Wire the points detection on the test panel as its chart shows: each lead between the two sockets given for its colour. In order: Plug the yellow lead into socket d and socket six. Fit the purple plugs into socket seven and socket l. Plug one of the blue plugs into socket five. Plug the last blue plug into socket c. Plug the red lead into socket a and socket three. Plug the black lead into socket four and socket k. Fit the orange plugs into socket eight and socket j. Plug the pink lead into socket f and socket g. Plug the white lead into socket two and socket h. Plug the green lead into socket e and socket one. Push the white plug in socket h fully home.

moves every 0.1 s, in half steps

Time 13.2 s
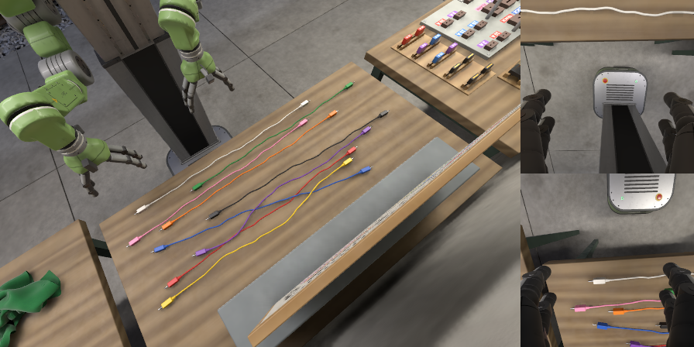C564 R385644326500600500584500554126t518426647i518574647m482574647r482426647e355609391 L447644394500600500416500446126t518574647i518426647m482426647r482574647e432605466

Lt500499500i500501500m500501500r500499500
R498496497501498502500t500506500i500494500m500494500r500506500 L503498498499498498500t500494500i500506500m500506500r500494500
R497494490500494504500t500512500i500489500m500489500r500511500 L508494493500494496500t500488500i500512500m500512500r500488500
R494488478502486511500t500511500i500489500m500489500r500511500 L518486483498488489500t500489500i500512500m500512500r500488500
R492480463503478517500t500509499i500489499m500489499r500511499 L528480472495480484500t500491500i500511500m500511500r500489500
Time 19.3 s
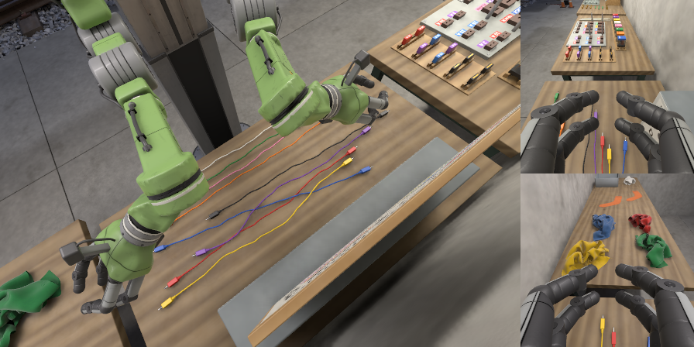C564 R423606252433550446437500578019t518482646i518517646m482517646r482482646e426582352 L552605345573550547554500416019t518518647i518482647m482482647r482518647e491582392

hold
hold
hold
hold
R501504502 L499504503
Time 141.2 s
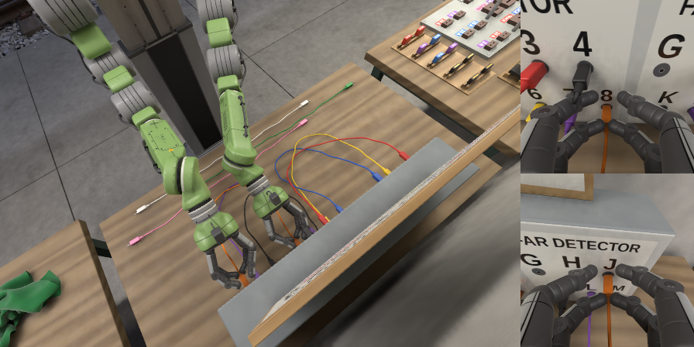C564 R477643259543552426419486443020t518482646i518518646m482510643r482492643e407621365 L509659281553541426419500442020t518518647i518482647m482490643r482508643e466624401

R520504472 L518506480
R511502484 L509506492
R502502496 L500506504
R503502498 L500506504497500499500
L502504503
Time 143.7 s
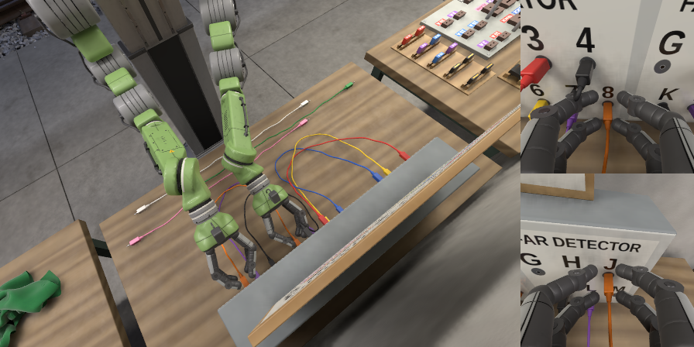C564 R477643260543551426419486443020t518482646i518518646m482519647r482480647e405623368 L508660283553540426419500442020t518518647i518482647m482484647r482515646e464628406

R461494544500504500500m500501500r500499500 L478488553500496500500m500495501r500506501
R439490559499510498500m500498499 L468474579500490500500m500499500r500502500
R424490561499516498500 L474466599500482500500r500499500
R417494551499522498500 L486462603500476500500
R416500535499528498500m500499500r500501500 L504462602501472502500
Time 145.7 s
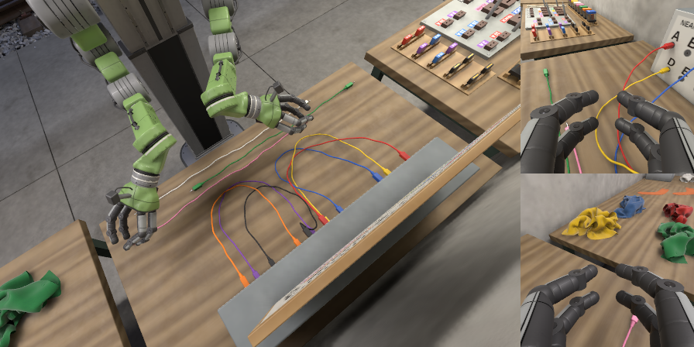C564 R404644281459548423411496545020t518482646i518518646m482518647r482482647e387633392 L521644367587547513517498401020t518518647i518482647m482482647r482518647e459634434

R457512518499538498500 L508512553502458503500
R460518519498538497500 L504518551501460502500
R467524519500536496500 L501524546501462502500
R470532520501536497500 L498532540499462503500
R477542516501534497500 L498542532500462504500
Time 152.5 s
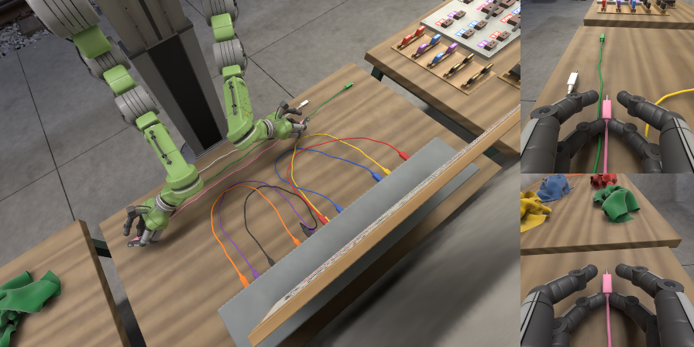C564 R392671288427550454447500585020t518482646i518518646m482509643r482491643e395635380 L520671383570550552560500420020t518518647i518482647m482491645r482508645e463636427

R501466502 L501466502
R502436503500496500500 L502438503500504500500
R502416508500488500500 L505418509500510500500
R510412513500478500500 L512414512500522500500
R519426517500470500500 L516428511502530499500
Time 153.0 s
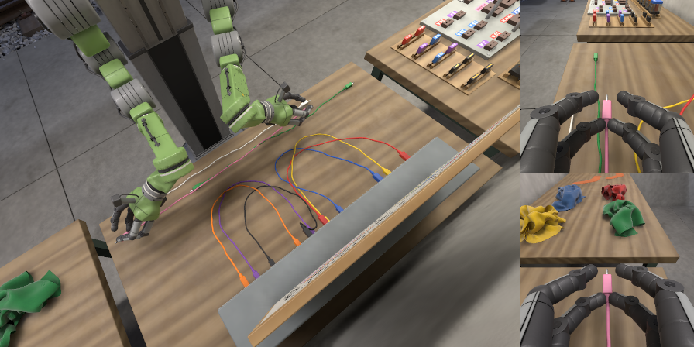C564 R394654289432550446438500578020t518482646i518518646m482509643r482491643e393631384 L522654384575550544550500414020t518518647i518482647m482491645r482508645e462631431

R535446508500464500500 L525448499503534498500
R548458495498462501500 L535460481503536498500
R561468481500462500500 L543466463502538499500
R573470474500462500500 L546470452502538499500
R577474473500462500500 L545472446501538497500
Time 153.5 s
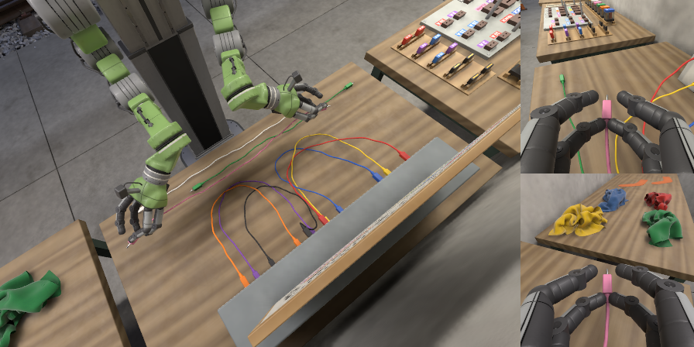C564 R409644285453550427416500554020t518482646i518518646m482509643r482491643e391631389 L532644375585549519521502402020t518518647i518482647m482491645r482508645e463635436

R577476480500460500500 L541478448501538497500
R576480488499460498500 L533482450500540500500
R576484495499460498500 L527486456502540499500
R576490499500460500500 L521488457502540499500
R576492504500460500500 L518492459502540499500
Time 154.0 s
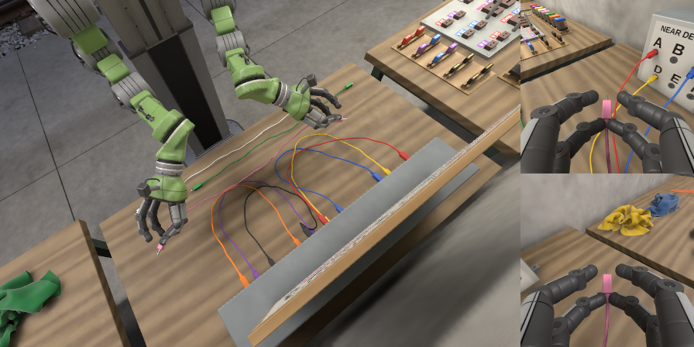C564 R430640282481551416402499522020t518482646i518518646m482509643r482491643e392630389 L540640362587548490487504401020t518518647i518482647m482491645r482508645e465636437

R577496508500460500500 L513496460500540500500
R576498511499462498500 L510498462500540500500
R576498515499462498500 L505498462502540499500
R577498517499460498500 L504500463502540499500
R578498519500460500500 L503502461503540501500
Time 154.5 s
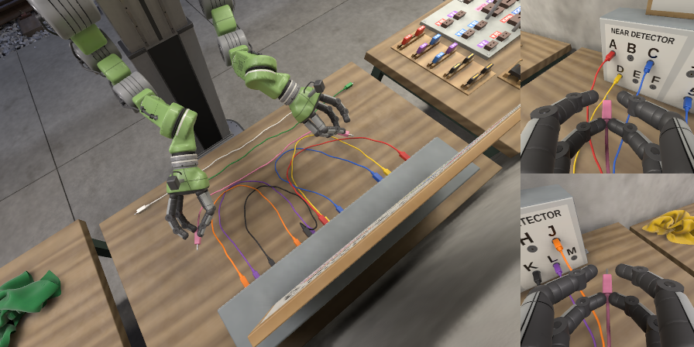C564 R451639285510550414401500488020t518482646i518518646m482509643r482491643e393631390 L542639351579548462454505411020t518518647i518482647m482491645r482508645e466638440

R580500518502460499500 L502502460501540502500
R583500519502460499500 L502502457500540500500
R583502519502460499500 L504502456502540499500
R585502515500460500500 L507504452503538501500
R587502509499462498500 L511508447501536502500
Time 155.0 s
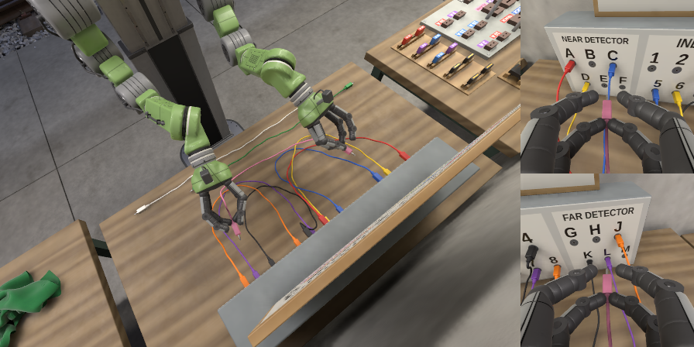C564 R474639289538551423411499455020t518482646i518518646m482509643r482491643e395631389 L543640338562549439427507432020t518518647i518482647m482491645r482508645e469638440

R585504494501468497500 L520526439500530500500
R576506479502474499500 L529548439500522500500
R555506472500484500500 L523568456500512500500
R531510475 L512576477
R520510474 L511572484
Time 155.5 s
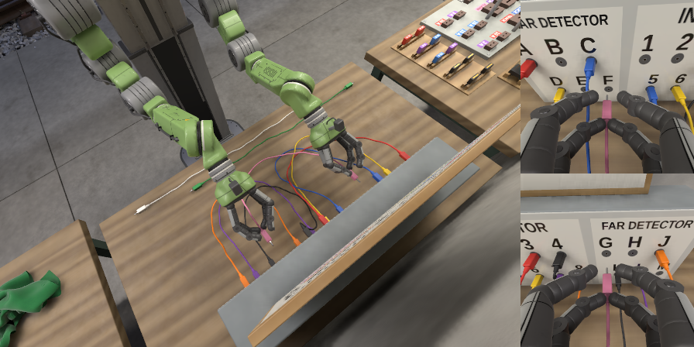C564 R489642283549551429418499442020t518482646i518518646m482509643r482491643e403628381 L549654326554550432419507442020t518518647i518482647m482491645r482508645e475638434

R517508474 L516556476
R516506476 L518534475
R512506481 L514518480
L507504489
R499498498
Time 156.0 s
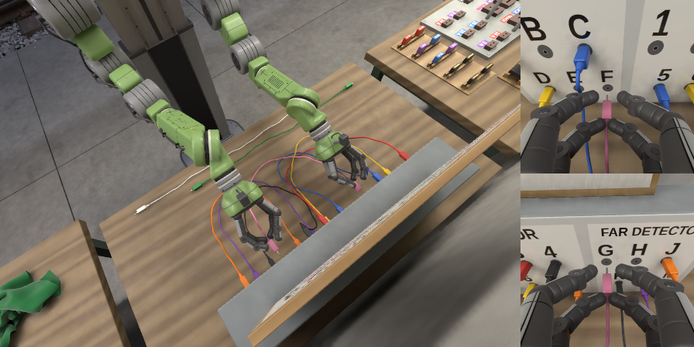C564 R493643278550551429418500442020t518482646i518518646m482509643r482491643e407626376 L552661321554549432419507442020t518518647i518482647m482491645r482508645e478638430

hold
L499498503
hold
hold
R500500500
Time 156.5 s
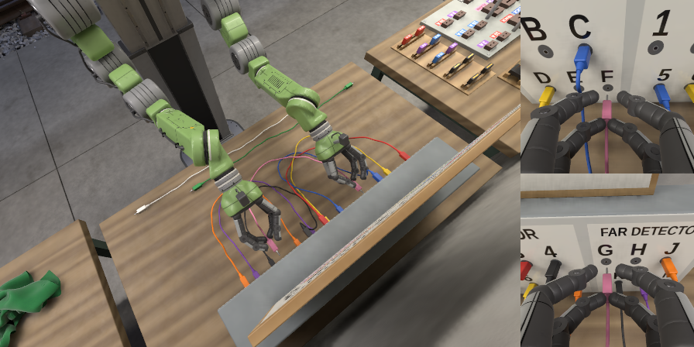C564 R492643279550550429418500442020t518482646i518518646m482509643r482491643e407627376 L552661321554549431419507442020t518518647i518482647m482491645r482508645e478638430

R498502501 L499500498
R498500501
L500498500
hold
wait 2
R502498499503500501500 L501498497
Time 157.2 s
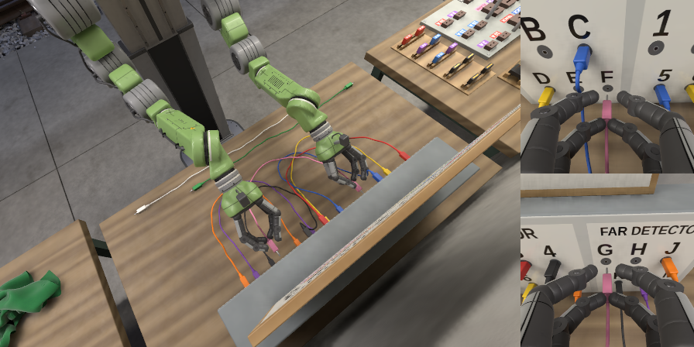C564 R492643278550551429418500442020t518482646i518518646m482509643r482491643e407627376 L552661321554549431419507442020t518518647i518482647m482491645r482508645e478638430

R504498495 L502498496
R508496490504500502500 L505496492501500502500
R510496489505500504500 L506498490
R511494487508500505500 L508498486
R509498488508500505500 L509498488
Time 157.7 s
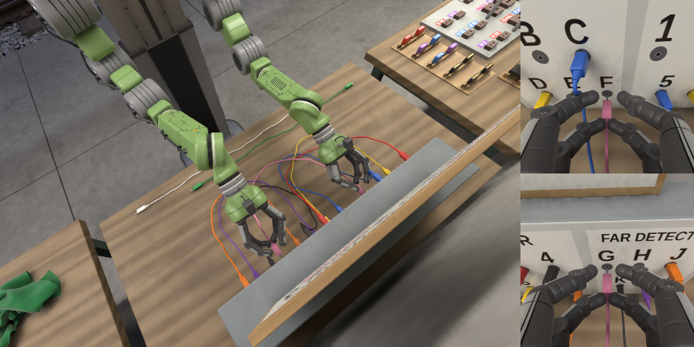C564 R495643275548555432418500442020t518482646i518518646m482509643r482491643e411623373 L554661318553550432419507442020t518518647i518482646m482491645r482508645e480636427

R507498489 L507498489
R505498492 L507498491
L504498495502502499500
R502500496 L502498496
hold
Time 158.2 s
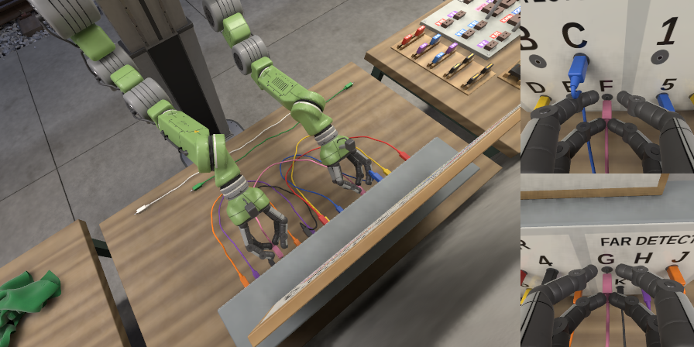C564 R496643275547557433418500442020t518482646i518518646m482509643r482491643e412621370 L555660317553550432419507442020t518518647i518482646m482491645r482508645e481635425

hold
hold
R509500488 L509500488
R515500477 L515500477
R520500472 L519500473
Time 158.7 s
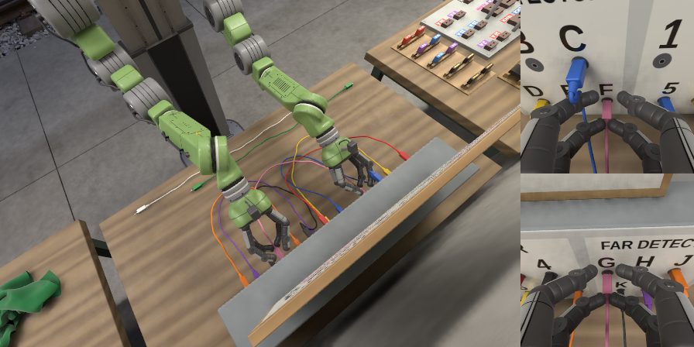C564 R497643273547557433418500442020t518482646i518518646m482509643r482491643e414620369 L556660316553551432419507442020t518518647i518482646m482491645r482508645e482634423

R521500469 L521500469500500500500
R523504468 L521500469
R522502466 L525500467
R523502468 L525500467
R520502472 L522500471
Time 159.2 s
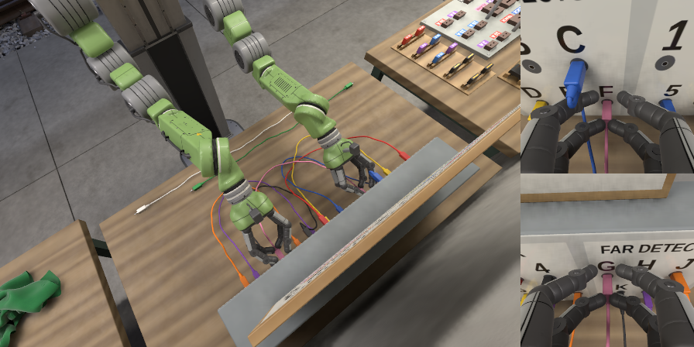C564 R497643272547558434418500442020t518482646i518518646m482510642r482491642e416618366 L557661315553552433419507442020t518518647i518483646m482491644r482509644e484632420

R510500485 L510498485
R498500501 L500498500
R498500504 L498498504
hold
hold
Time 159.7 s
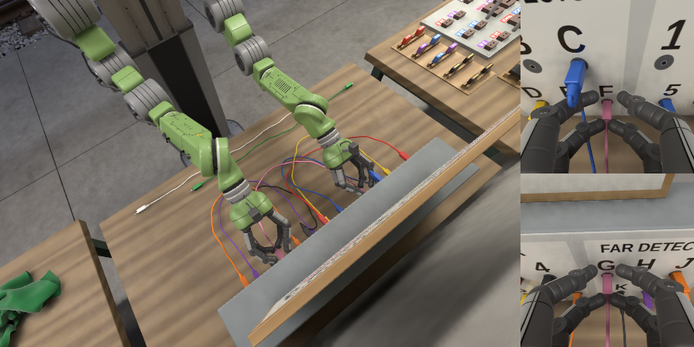C564 R497643272547557433418500442020t518482646i518518646m482509643r482491643e414620368 L556661315553551432419507442020t518518647i518482646m482491644r482508644e482634423

hold
Rm500487494r500513494 Lm500494501r500506501
R498498501m500495498r500505498 L500498500m500488502r500513502
R490498511t500501500m500499500r500501500 L493496511m500486503r500514503
R477496525 L481492527i500499500m500491502r500510502
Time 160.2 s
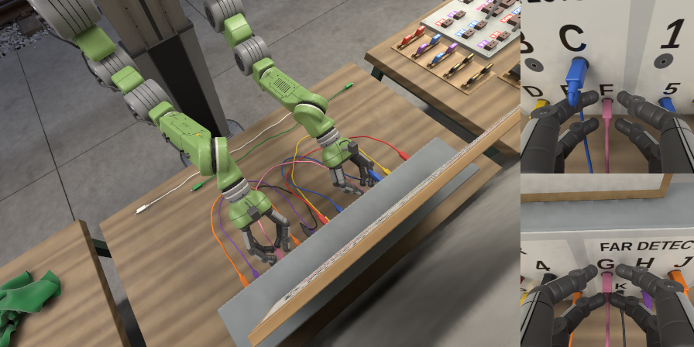C564 R496643273547557433418500442019t518482646i518518646m482508643r482491643e413621369 L556661316553551432419507442020t518518647i518482647m482481647r482519647e482634424

R454492548500504500500r500501500 L466484557500494500500m500499501r500502501
R431488564499510498500m500502500r500498500 L454472580498490501500m500502500r500498500
R411492566497518499500m500506502r500495502 L455466596498482501500
R402496558498524501500m500508503r500493503 L462460601499476498500
R398502544498530501500t500499500m500507503r500493503 L472460598499470498500m500501500r500499500
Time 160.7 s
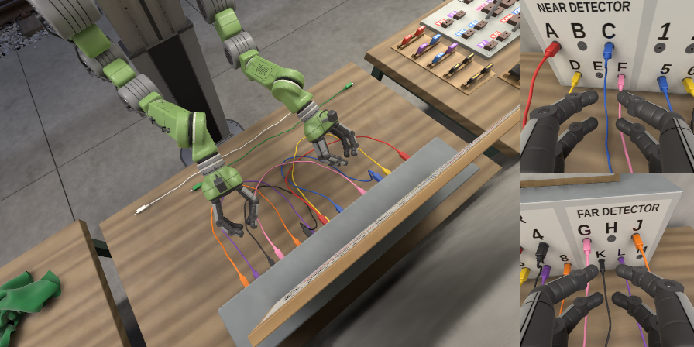C564 R476642288539556426411500454019t518483646i518518646m482514645r482486645e400628383 L546653338562550439427507431021t518518647i518482646m482481647r482519647e471640439

R395506534498536501500m500505502 L480460596500464500500
R393506528498538501500r500497501 L485466592498460501500
R394504525498540501500 L487470591498460501500
R395502522498542501500 L488478590498460501500
R398502523498542501500 L490480585499458498500
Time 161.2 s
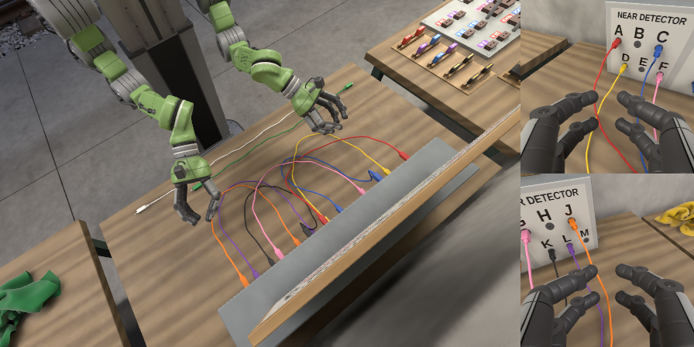C564 R449643294512555417401500485020t518482646i518518646m482517646r482483646e388633395 L543645362578550462454504412021t518518647i518482647m482482647r482518647e463642450

R401502521498542501500 L489488581499458498500
R404502519498542501500 L486490575498458501500
R409500519498542504500 L485494574498458501500
R413500521498542504500 L483496570500458500500
R418500523498542501500 L480500568500458500500
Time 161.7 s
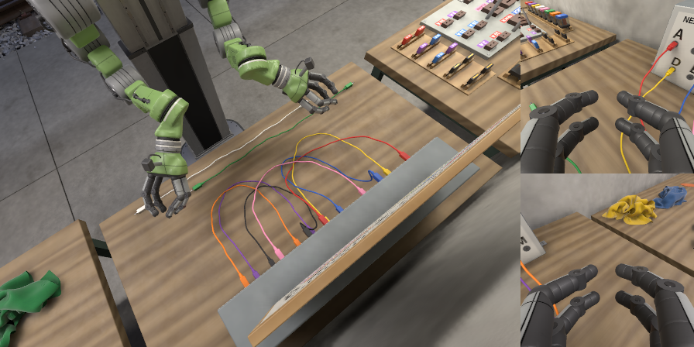C564 R425643299483553417402499520020t518482646i518518646m482517646r482483646e383633401 L540643382587549490487503401021t518518647i518481647m482482647r482518647e460641455

R419502524498542501500 L477500564498458501500
R424504524498542501500e494490506 L475504561498458501500e500498496
R426506525498542501500 L473508557500458500500
R434510525497542502500 L470510552500458500500
R439516527497542502500 L468516549500458500500
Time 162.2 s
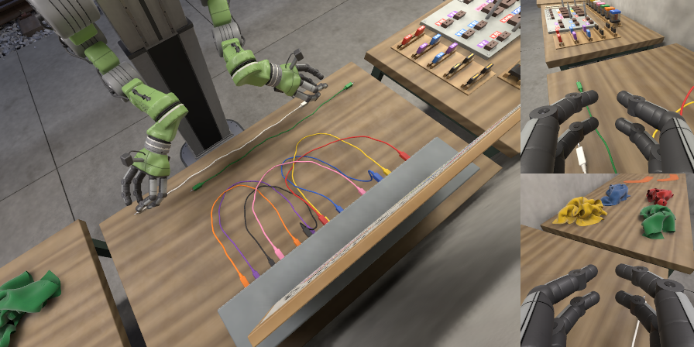C564 R406645305455552427415499553020t518482646i518518646m482517646r482482646e380632403 L533645397585549520523501403021t518518647i518481647m482482647r482518647e460640454

R446524527498542501500 L467524543498458501500
R451532527498542501500 L465532535498458501500
R460546523498540501500 L465544527498460501500
R468556521498536501500 L469554518500464500500
R482550513498528501500 L477552509500472500500
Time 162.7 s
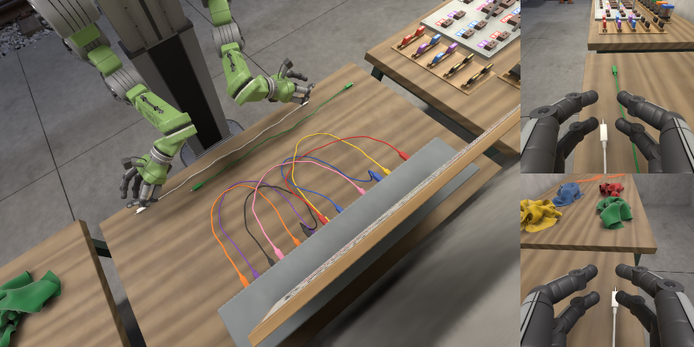C564 R395656312433550446437500578020t518482646i518518646m482517646r482482646e383632400 L525655405573550546553500415021t518518647i518481647m482482647r482518647e460638450

R491538508500518500500 L486540504498482501500
R497520502500508500500 L494520501498490501500
L497506502
R499498503
hold
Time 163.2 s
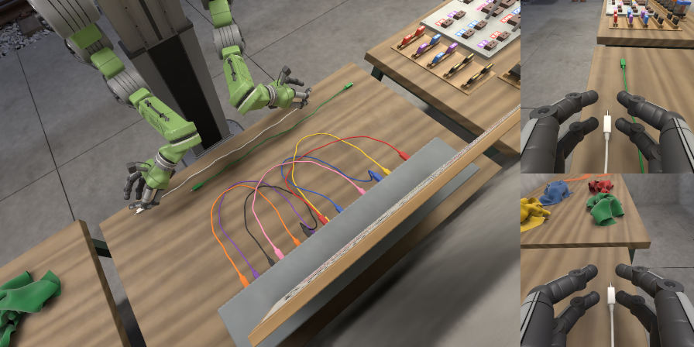C564 R394660312430550449442500581020t518482646i518518646m482517646r482482646e384633399 L523659405570550551559500419021t518518647i518481646m482482647r482518647e461637447

hold
hold
R498504501 L501504502
R497512502 L500512500
R493524504500502500500 L500524500500502500500
R493534504 L498534501
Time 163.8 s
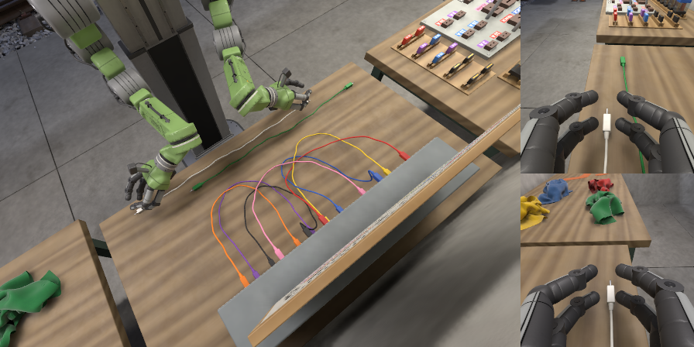C564 R394662312430550450442500581020t518482646i518518646m482517646r482482646e384634399 L523662405570550550558500419021t518518647i518481646m482482647r482518647e461638448

R493540504 L498540501
R495538503 L499538498
R497528502 L500530500
R499518503 L498518501
R499508503 L499508503
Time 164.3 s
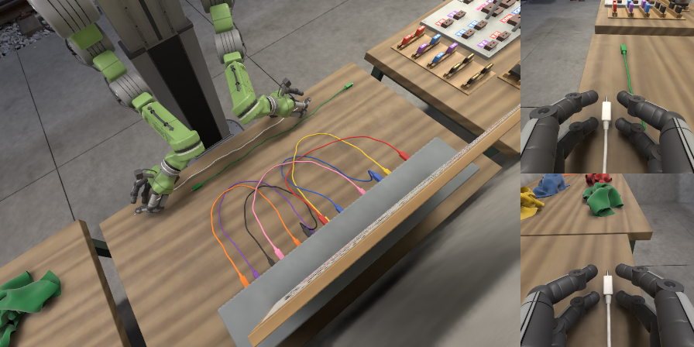C564 R393671312429550450442500582020t518482646i518518646m482517646r482482646e384637399 L523671404571550550558500418021t518518647i518481646m482482647r482518647e461642448

hold
hold
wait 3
L498498504
hold
hold
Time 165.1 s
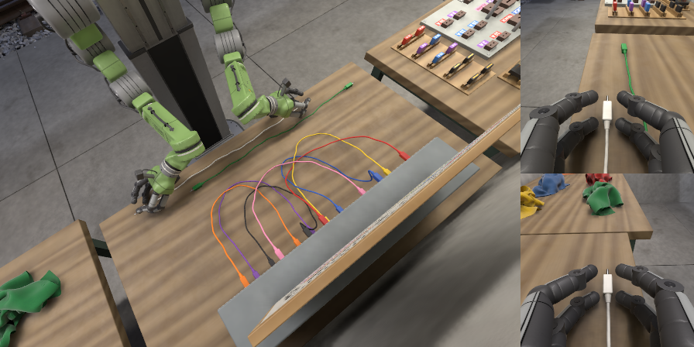C564 R393671312429550450442500582020t518482646i518518646m482517646r482482646e383637399 L523671405571550550558500418021t518518647i518481646m482482647r482518647e460642448

hold
Lm500517494r500483494
Lm500518493r500482493
Lm500518492r500482492
Lm500517491r500483491
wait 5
Rm500483493r500517493
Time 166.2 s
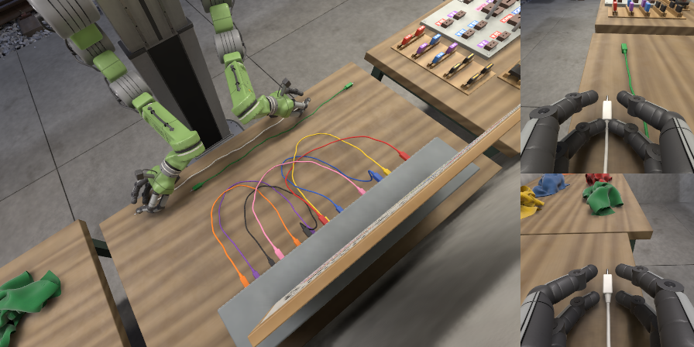C564 R393671312429550450442500582020t518482646i518518646m482517646r482482646e383637399 L523671405571550550558500418021t518518647i518481646m482491644r482509644e460642448

Rm500482492r500518492
Rm500482492r500518492
Rm500483491r500517491
hold
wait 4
R499482503 L498484501
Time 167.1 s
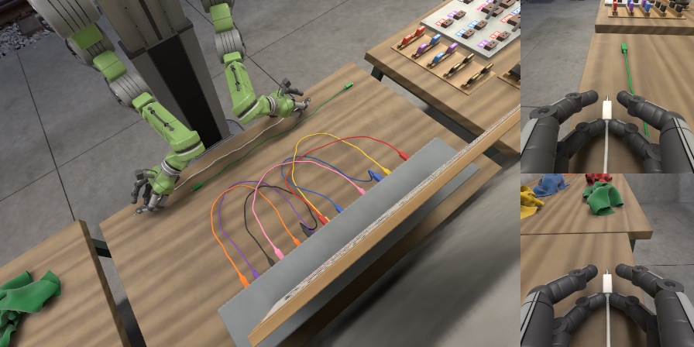C564 R393671312429550450442500582020t518482646i518518646m482509643r482491643e383637399 L523671405571550550558500418021t518518647i518481647m482491644r482509644e460642448

R499464503 L498464501500502500500
R498434501500496500500 L498434501500506500500
R498412501500490500500 L498414501500512500500
R503412501500478500500 L499414498499522498500
R510430497499468503500 L499430491500532500500
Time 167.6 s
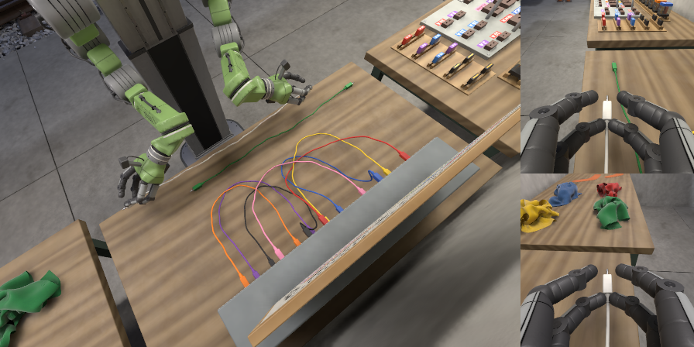C564 R393653312435551443434500575020t518482646i518518646m482509643r482491643e381633402 L523653404576550541547500412021t518518647i518481646m482491644r482509644e460638451

R527448479499462503500 L507446468500536500500e495500515
R544458460499460503500e498494501 L520458444500538500500e500500496
R562466443499460503500 L531466422502538499500
R573470434501462502500 L535470410502538499500
R581476436501460502500 L532474405499540498500
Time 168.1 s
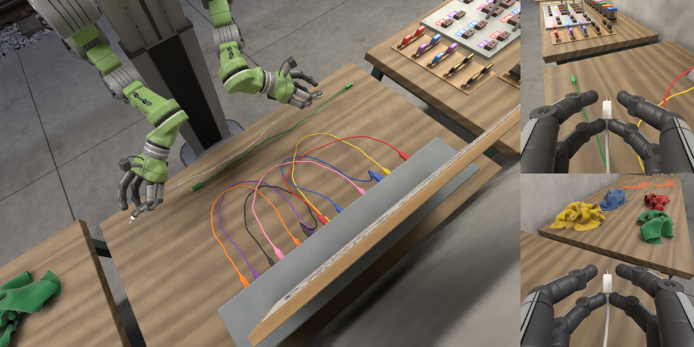C564 R408643299457550425413498548020t518482646i518518646m482509643r482491643e382632401 L530643386585550515516501401021t518518647i518482646m482491644r482509644e460638448

R580478443500460500500 L527478408497540499500
R576482455498458501500 L515482415498542501500
R574484464498458501500 L508486419498542501500
R574492473500458500500 L500490421497542499500
R575494477500460500500 L497494423497540499500
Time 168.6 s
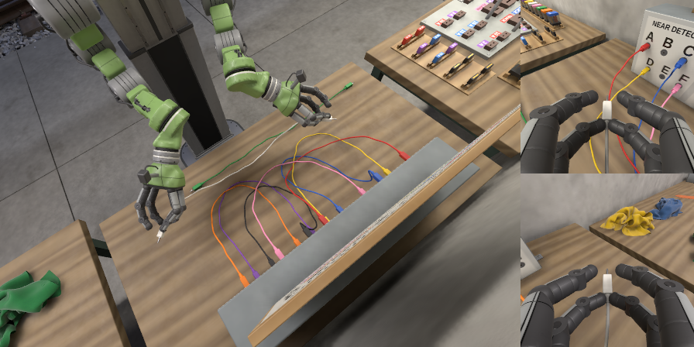C564 R429640288485549414401496515020t518482646i518518646m482509643r482491643e387632396 L533640363585550484481500402021t518518647i518482646m482491644r482509644e462638442

R573496482501460502500 L490496424500540500500
R574498487501458502500 L488498424500540500500
R574500491500458500500 L484498426500542500500
R575500493500458500500 L481500428498542501500
R576500495501460502500 L478500427498540501500
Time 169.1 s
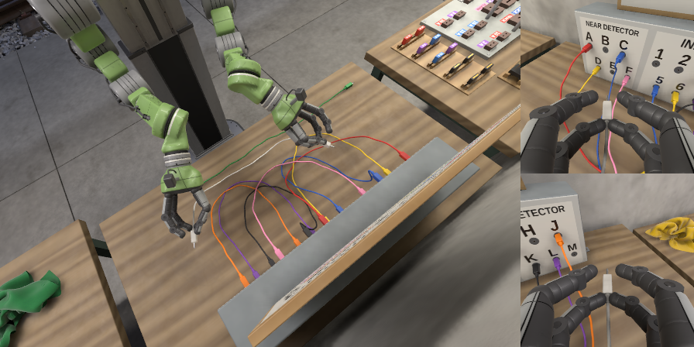C564 R449639285515549414402494480020t518482646i518518646m482509643r482491643e389632393 L529639342574551456449500414021t518518647i518482646m482491644r482509644e463638439

R579500496501460502500 L479502424498540501500
R582502494501458502500 L480502419500542500500
R584502490502458499500 L484502417500540500500
R587504479502462499500 L491504410499538503500
R587506467501466502500 L501506407499534503500
